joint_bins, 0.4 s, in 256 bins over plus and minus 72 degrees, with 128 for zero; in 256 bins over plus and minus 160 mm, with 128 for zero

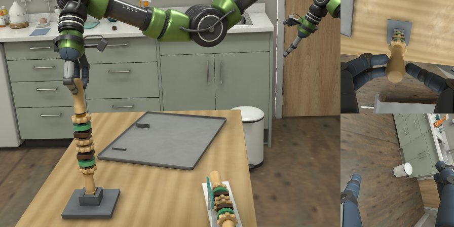R joints 6 -15 135 19 -97 30, 496 -230 240, 83 -12 -54, 38 -58 72, 126, tips 0 -75 146, 12 74 147, -12 74 147. L joints 64 52 63 -36 -97 -119, 317 852 324, 3 -1 -100, -71 70 -3, 26, tips 0 21 129, 12 -22 131, -12 -23 131. Torso joints 753. Base. Camera -695 1393 675, 72 -59 -35, -65 -76 -6

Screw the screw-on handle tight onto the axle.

128 128 128 128 128 128 255 128 128 128 128 128 128 128 128 128 128 128 128 127 127 130 39 128 125 129 128 132 128 128 132 128 128 128 128 128
